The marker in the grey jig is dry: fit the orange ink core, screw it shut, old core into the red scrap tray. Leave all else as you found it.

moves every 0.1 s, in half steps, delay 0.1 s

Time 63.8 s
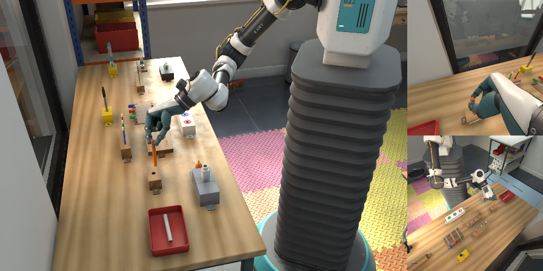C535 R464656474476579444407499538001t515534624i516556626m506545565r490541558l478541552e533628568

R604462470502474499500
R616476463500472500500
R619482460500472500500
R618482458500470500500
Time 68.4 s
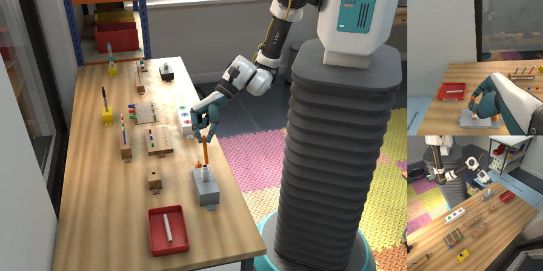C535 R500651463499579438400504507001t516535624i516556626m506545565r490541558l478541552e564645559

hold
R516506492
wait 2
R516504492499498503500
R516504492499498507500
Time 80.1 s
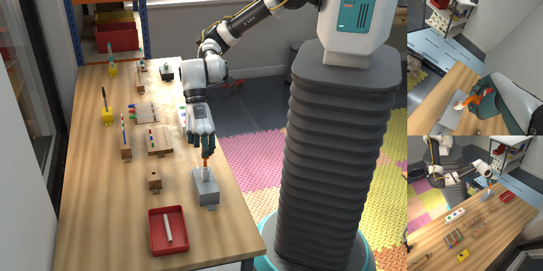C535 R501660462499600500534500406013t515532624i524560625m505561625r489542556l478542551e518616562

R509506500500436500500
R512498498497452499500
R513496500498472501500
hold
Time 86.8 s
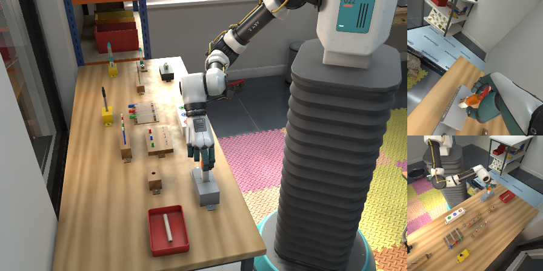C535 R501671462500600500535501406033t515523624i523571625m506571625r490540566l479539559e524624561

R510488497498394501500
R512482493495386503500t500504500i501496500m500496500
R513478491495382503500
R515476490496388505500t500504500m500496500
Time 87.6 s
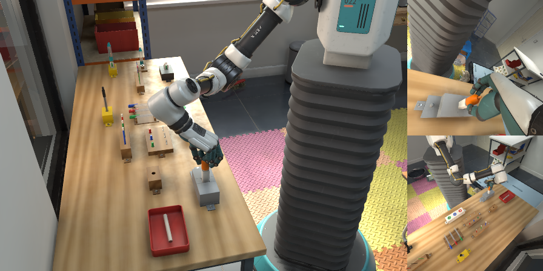C535 R501671463502600500598498483021t515528624i524564625m506564625r490540566l479539559e526629531

R510476488t500498500i500496500m500496500
Ri500496500m500495500
Ri500496500m500495500
Ri500496500m500498500
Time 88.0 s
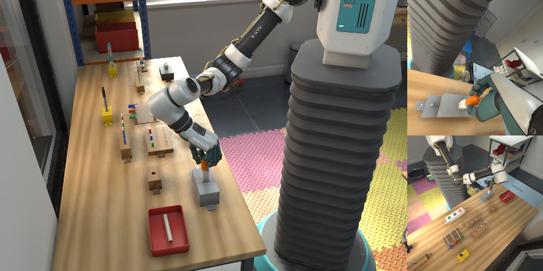C535 R501671463502600500598499482019t515526624i524560625m506560626r490540566l479539559e526629530

Ri500496500m500501500
Ri500496500
R509480491492524506500t500506499i499499500m500497499
R510484493494568506500t501512497i498497498m500493497r500500497l500500498
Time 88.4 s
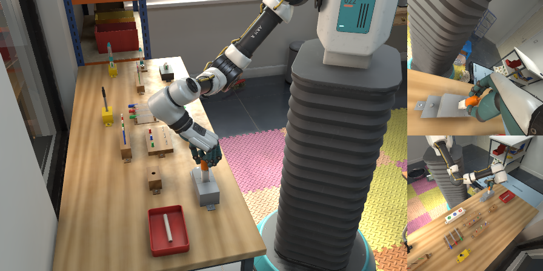C535 R501671462502600500597499477017t515526624i524557626m506560625r490540566l479539559e526629532

R507488496497600506500t501514497i498496498m500493497l501500497
R506490499497610504500t501514497i499495498m499492497r500500497
R505494502497608504500t502516496i499493498m499491497r500500497l501501497
R504500503499602503500t502517495i499492497m499490496r500500497
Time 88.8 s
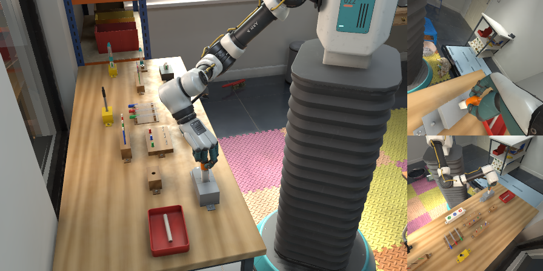C535 R501671463501600500557500418014t515529624i523557625m506559626r490540563l479539556e522624556

R504502500501598502500t502518494i498491497m499489495l500500498
R506502499501596502500r500501497l500500498
R507504501501594502500l500500498
R507504501501596502500r500501497l500501498
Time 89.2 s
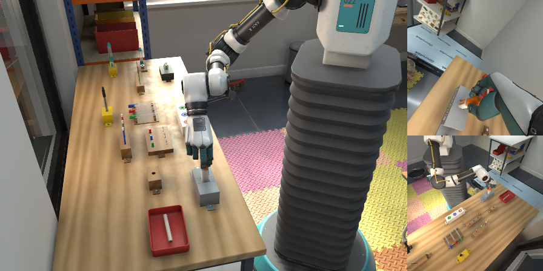C535 R500670462501600499494499400013t515530624i523557625m505559626r490541559l479540554e531628565

R508504498501600502500
R512504496501604502500
R512504496503608501500t500516495i499490496r500501498l500501498
R512504496503614501500
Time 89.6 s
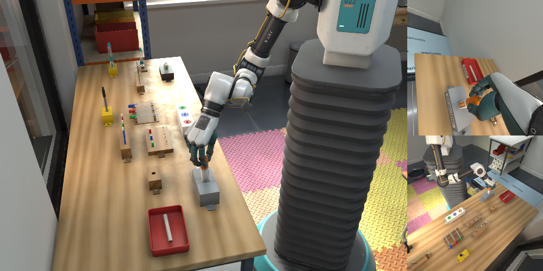C535 R500670462501600499429500429013t516530624i523557625m505559626r490541557l478541552e557645551

R510504497504616503500
R511504499504616503500
R508504498504616503500
R506504499503618501500t500510497i498495498m500493497r500501500
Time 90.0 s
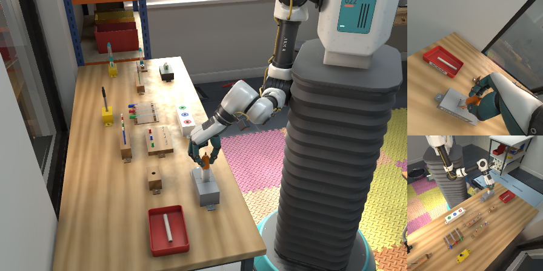C535 R500670463500600499400500504013t516530624i524556625m505559625r490542556l478542551e574649527

R506504499503616501500t500502500i500499500m500499500r500501500
R506502499503598501500t500498500i500502500m500502500r500499500
R506502499503556501500t500496500i501504500m500504500r500499500
R506504499501500502500t500492500i501512500m500509499r500499501l500499501
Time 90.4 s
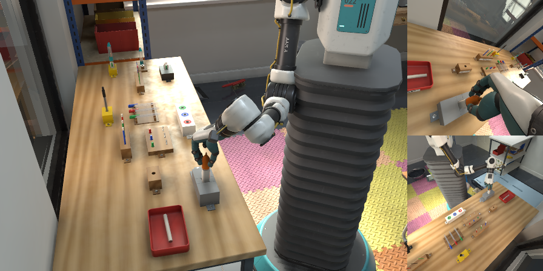C535 R500670463500600500423500564018t515528624i525559625m506562626r490542556l478542551e570644512

R506504499500442500500i501514500m500511499r500498503
R508502498500402500500t500497500i499510500m500508500r500499506l500499504
R508502498500382500500m501503500r500499504l501499504
R507504496499380503500r500500503l501499506
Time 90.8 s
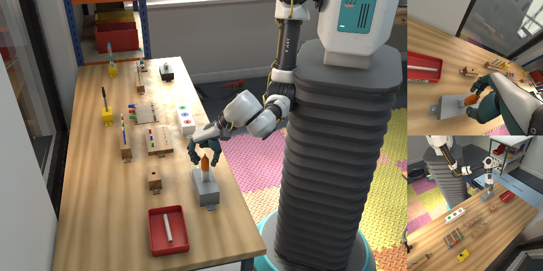C535 R500670463500600500401500515035t515522624i524571625m506572625r490540561l478540554e574648524

R508504494498380501500i499499500r500501504
R510504493498378501500m500499500r500500504l500499504
R511502494498380501500r499501503l500500502
R512502496500382500500r500500502
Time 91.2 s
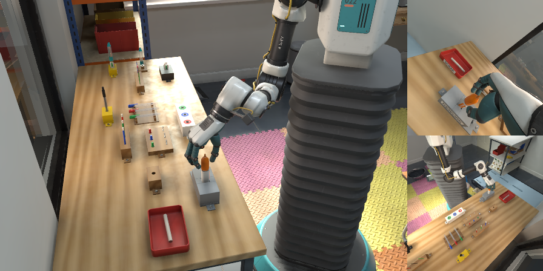C535 R500671463499600500421500438033t515522624i524570625m506571625r490540565l478539559e562647547

R512502496500386500500r500500501
R510502497499390498500
R509504500499396498500
R507504501501402497500
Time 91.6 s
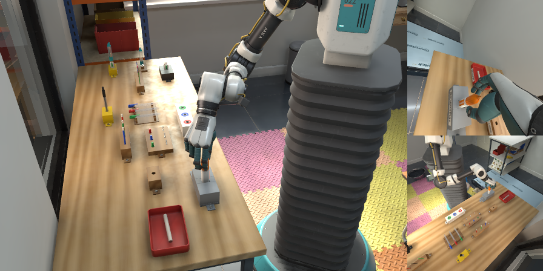C535 R500671463499600500485500401033t515522624i523570625m506571625r490540566l479539559e535632563

R505502502502406499500
R505498502500406500500
R509492500500402500500
R510488497498394501500
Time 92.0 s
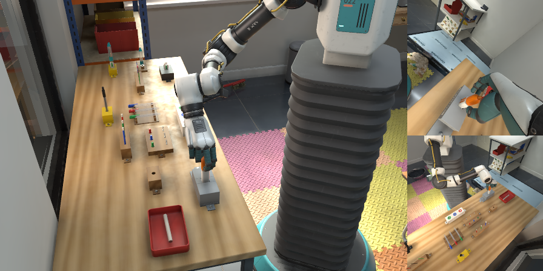C535 R500671463499600500548501412033t515522624i523570625m506571625r490540566l479539559e523623558

R512482493496386502500t500504500i500496500m500495500
R513480491496380505500
R514476488496386505500t500504500i500496500m500495500
R516474487496420505500t500504500i500495500m500495500
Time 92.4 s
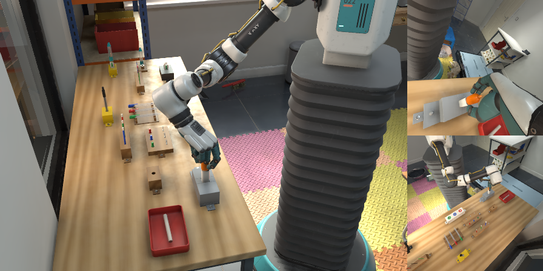C535 R500671462500600499595500469025t515526624i523567625m506566625r490540566l479539559e525629535

Rm500495500
Rt500503500i500495500m500495500
Rt500504500i500495500m500495500
Ri500495500m500495500
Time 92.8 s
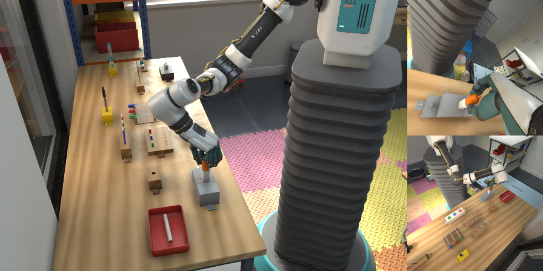C535 R501671463501600501598499482018t515529624i524562626m506561626r490540566l479539559e526629530

Rt500501500i500499500m500499500
R510478488492494506500t500508498i499497499m500496498r500500499l500500499
R510478488t501517495i499494497m500493496r500500497l500500497
Rt502521493i498491496m499491495l501500497
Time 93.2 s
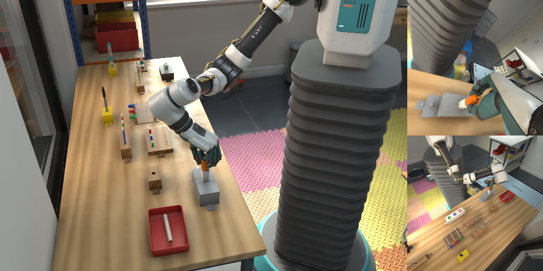C535 R501671462501600501599499483015t515530624i523560625m506559625r490540565l478539558e527629530

R511476490490496507500r500500497
R509478491492510506500t502520494i498490497m499490496r500500497l501501498
R510482493494550506500l500501498
R509484495496588505500t501519494r500500497l500500498
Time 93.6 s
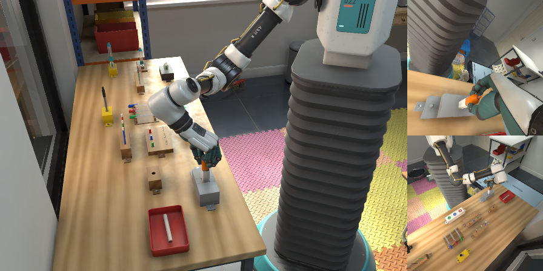C535 R501671462502600501595499469014t516531624i523560625m506559625r490540561l479540555e525629535

R508488498496608505500r500500497l500500498
R507494501497610504500
R505498502500606504500r500501497l500501498
R505500502502600504500
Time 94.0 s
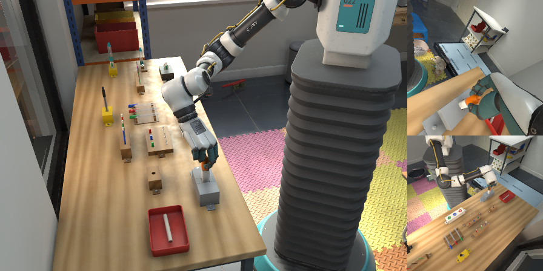C535 R501671463501600500549500413014t515531624i523560625m506559626r490540558l479540553e522623558

R506502499501596502500
R504504500501594502500r499501499l500501499
R507506501501596502500
R509506500501598502500
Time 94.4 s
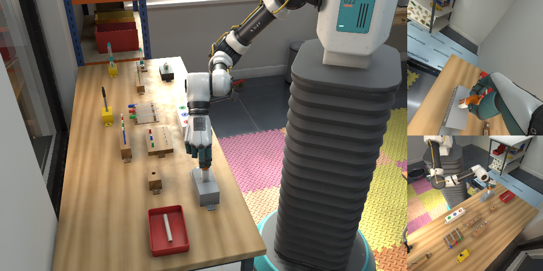C535 R500670462501600499484499401014t515531624i523560625m506559626r490542556l478542551e534631564

R510506497501602502500r500502499
R512506496501608502500
R512506496503614501500
R512506496503616501500
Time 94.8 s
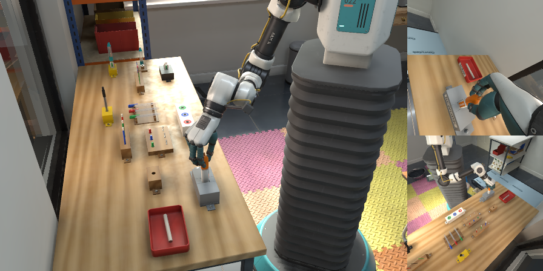C535 R500670463501600499421500438014t515531624i523560625m506559626r490543556l478542551e561647548

R509506495503618501500
R509504495504616503500
R507504496504616503500t501516495i499492497m500492496
R505504497503616501500t500506499i500497499m500497499
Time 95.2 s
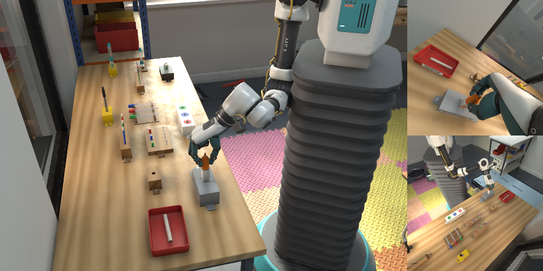C535 R500671463500600500401500515014t515531624i523560625m506559626r490543556l478542551e574648524

R506502499501612502500t500499500i500501500m500501500
R506502499501574502500t500497500i500503500m500503500
R506502499503524501500t500496500i500505500m500505500
R504502500502462499500t500491500i500510500m500512500r500499502l500500502
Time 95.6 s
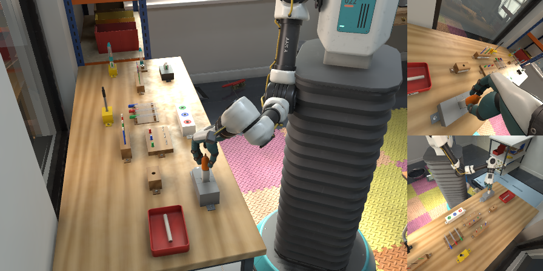C535 R500671462500600500423500563020t515528624i524563625m506562626r490543556l478542551e571645512

R506502499500414500500t500494500m500510500r500498506l501498505
R508504498500388500500t500497500m500506500r500498504l500499503
R510502497499380503500i500501500r500498506l501498505
R511502494498378501500r500499505l500499504
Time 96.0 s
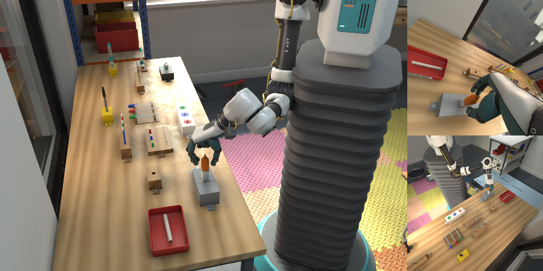C535 R500671463500600500400500502034t515522625i524571625m506572626r490541561l478540555e573649528

R510504493498380501500r500499505
R510504493498380501500r500500502
R511504494498380501500r500500501l501500501
R512502496500384500500
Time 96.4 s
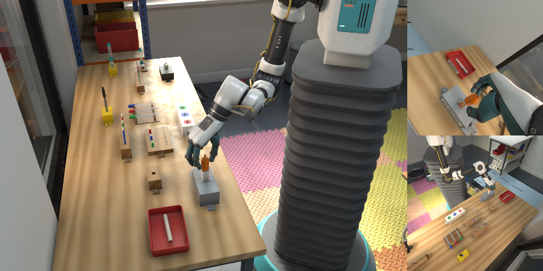C535 R500671463499600500429500429033t515523625i524571625m506571626r490540565l478539559e558646551

R511502499500388500500r500500501
R511502499499394498500
R509502500499400498500
R506502499501404497500
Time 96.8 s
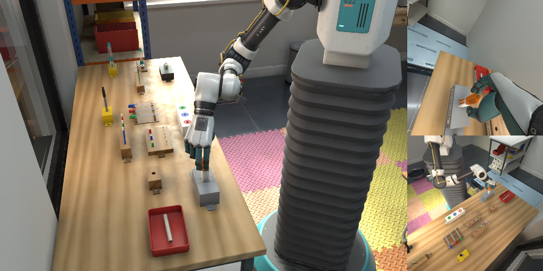C535 R501671463500600500495500400033t515523625i524571625m506571626r490540566l479539559e532630564

R504500500502406499500
R508494498500404500500
R510490497498400501500
R512486496496390502500t500502500i500499500m501498500
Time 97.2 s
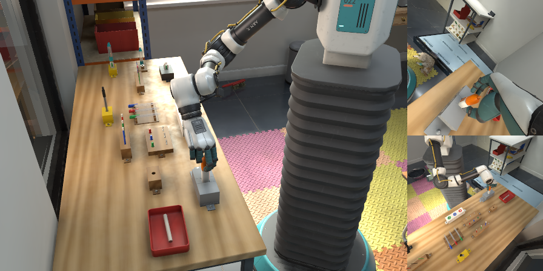C535 R500671463499600501557501418033t515523625i524571625m506571626r490540566l479539559e522624556

R514482493495382503500t500506500i500495500m501494500
R514478488494380506500
R516474487494404506500t500505500i500495500m500494500
R516474487496446505500t500505500i500495500m500494500
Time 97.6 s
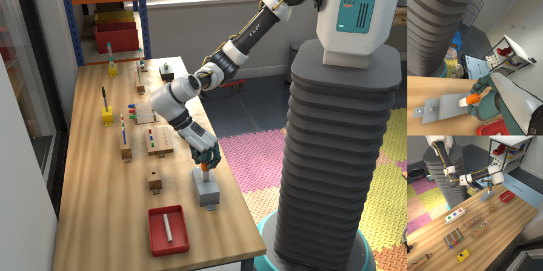C535 R500671462501600499597499477022t515528625i524566625m507565626r490540566l479539559e526629533

R513474491t500504500i500495500m500494500
Rt500499500i500495500m500494500
Ri500495500m500499499
Rt500500499i500494500
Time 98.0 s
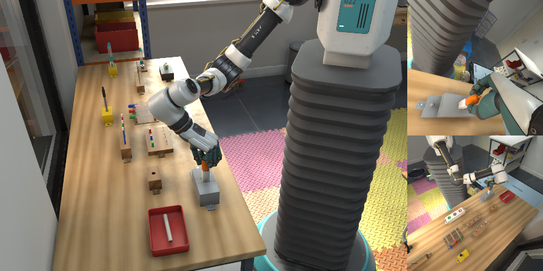C535 R501671463502600501599498483018t515527625i524560626m507561626r490540566l479539559e526629530

Ri500494500
R507476487t501509498i499498499m499495499r500500499
R507478487t502516497i498496498m499492498r500500497l500500498
Rt502521494i498494496m499490496
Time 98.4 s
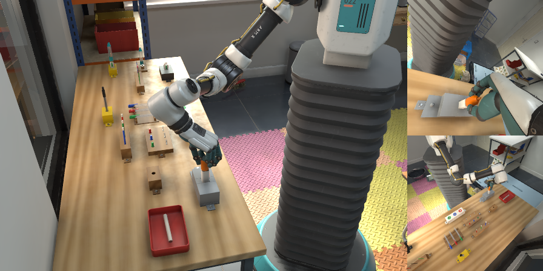C535 R500671462501600501598499483015t515529624i524558626m506560626r490540565l479539559e526629529

Rt501516496i499493497m500492497r500500497l501500497
Rt501514496r500500497
R510476488r500500497l501500498
Rr500500497l500500498
R510478488490506507500
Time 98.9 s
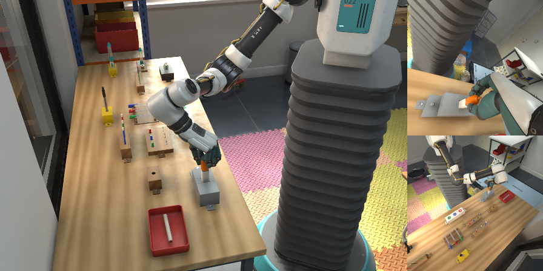C535 R500671462502600501598499483014t515530625i524558625m507560626r490540561l479539556e526629529

R509480491492544506500i498494498m499491496r500500497l500500498
R509484495494586506500
R508488498496606505500t501515495r500501498l500501498
R507494501497610504500t501518494i499492497m500490495r499501498l500501498
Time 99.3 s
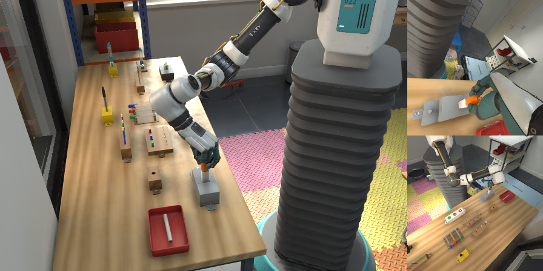C535 R501671462501600501584499446014t515530624i523558625m506560625r491540558l479539553e523626547

R504498500499606503500t501520493i499491497m500489495
R504502500501600502500r499501499l500501499
R506502499501596502500m499488495l500501499
R506504499501596502500r500502499
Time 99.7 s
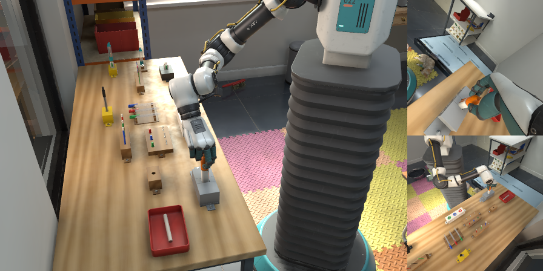C535 R500671462501600500527499404013t515530624i524558625m507560625r490541557l478541552e526624563

R507504501501594502500
R509504500501596502500
R510504497501598502500
R511504494502602504500
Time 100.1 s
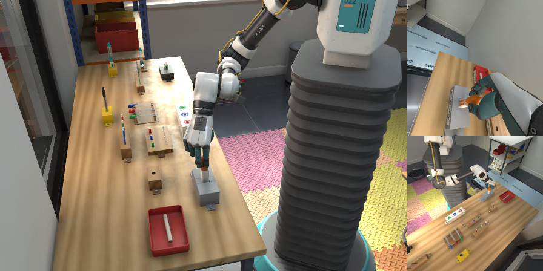C535 R500671463501600499461500408014t515531624i524558625m507560626r490543556l478541551e546639559

R511504494502608504500
R512504496502614504500
R510504497501616502500
R507504496501616502500
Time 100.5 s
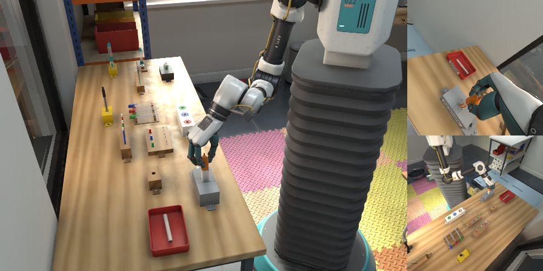C535 R500671463500600499408500462013t515531624i524558625m507560626r490543556l478541551e570649536

R505504497503616501500t501517495i498492497m499488495
R505502497503616501500t501508498i499497499m500495498
R504502498503614501500t500499500i500501500m500501500
R504502498504582503500t500498500i500503500m500503500
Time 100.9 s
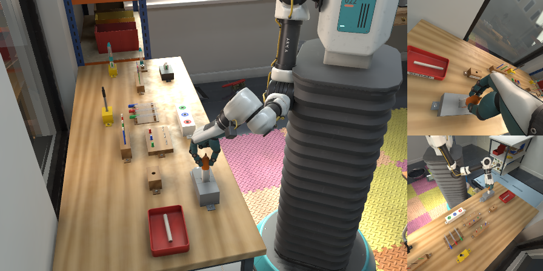C535 R501671462501600499409501541014t515530624i524558625m507561626r490543556l478541551e572646515

Rt500496500i500505500m500504500
R503502501501474502500t501491500i501512500m500510500r500498502l500499502
R504502500500422500500t501493500i500510500r500498506l501498505
R507504501500390500500t500497500m500506500r500500505l500499504
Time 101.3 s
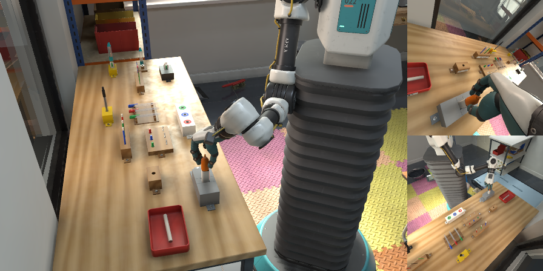C535 R500671462500600500415500553029t515524624i525567625m507568626r490541557l478541552e572646517

R510504497498380501500i499502500r500500503
R509504495498380501500r500500502l500500502
R510504493498380501500r500500502
R510504493498380501500r500500502
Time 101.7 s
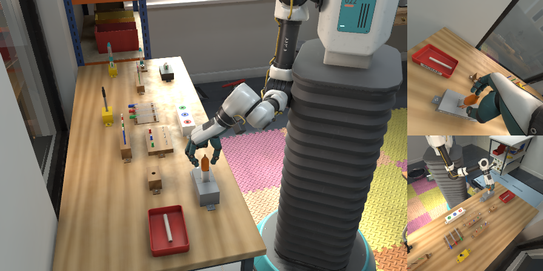C535 R500671463500600500403500476034t515522624i524571625m507571626r490541562l478540556e569649537

R511504494498380501500r500500502l500500502
R510502497498384501500r500500502
R510502497500388500500r500500502
R511502499500392500500l501500501
